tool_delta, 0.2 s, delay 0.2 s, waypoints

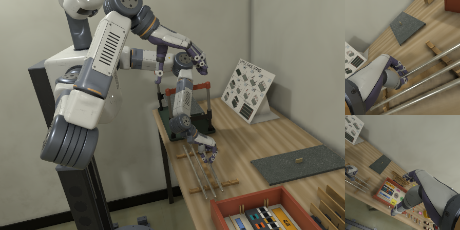R -6 218 713, 6 100 3, 97 -6 24, 96, tips 15 -12 123, 21 106 124, 4 106 125, -13 107 122, -28 104 102. L 77 725 1047, 0 100 0, -98 0 -18, 7, tips 15 -36 124, 24 -57 126, 6 -58 125, -10 -40 61, -21 -40 55. Base. Camera 1572, -5 42 90, 99 11 0

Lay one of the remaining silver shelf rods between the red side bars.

R500500500 L487495414500499500493t501488496i499507498m500505498r500499496l500499497 B500500500
